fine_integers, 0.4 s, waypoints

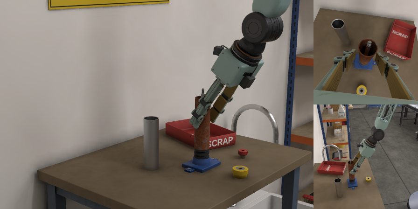R 875 -1 162, 55 0 -84, 0 -100 0, 72. Camera -50 1234 577, 65 -72 -24, -74 -67 0
87486,-144,16163,30082,-24,8963,7181

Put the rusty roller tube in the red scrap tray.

87532,-111,16010,30018,-23,9174,7179
